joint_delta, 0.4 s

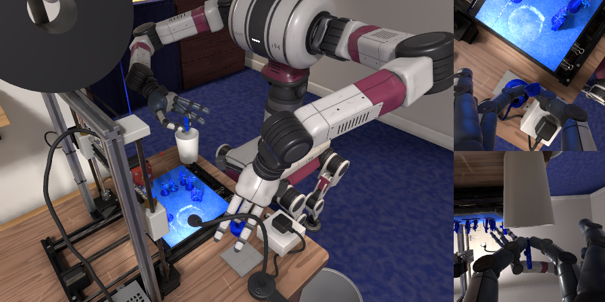R joints 82 42 99 102 129 42 24, 537 16 887, -10 91 -41, -99 -10 1, 0, tips 0 -12 144, 23 78 145, 0 6 146, -23 86 142. L joints 128 59 53 86 119 60 -135, 636 368 872, 14 -30 -94, -87 -50 3, 8, tips 0 14 144, 23 -86 142, 0 -12 146, -23 -86 142. Torso joints 135. Camera 972 700 1395, -53 -60 -60, -75 66 0

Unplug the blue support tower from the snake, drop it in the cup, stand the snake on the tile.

R488506501498503504484499t500512495i500500500m500484492r500501500 L435488507441515478405492t500485494i500500500m500524488r500500500
